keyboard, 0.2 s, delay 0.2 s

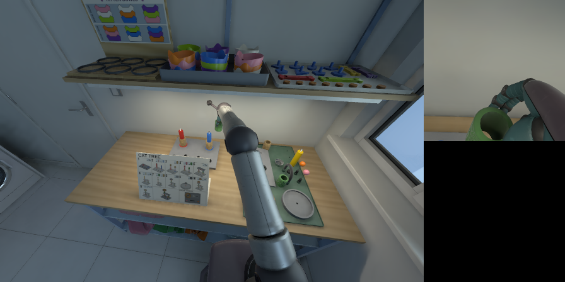R 50 581 792, -29 94 18, 51 -1 86, 45, tips 14 17 124, 24 77 125, 6 77 125, -11 43 56, -22 41 51. Base. Camera 861, 0 69 73, 100 0 0

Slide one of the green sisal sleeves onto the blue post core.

> a5 f16 w1 x15
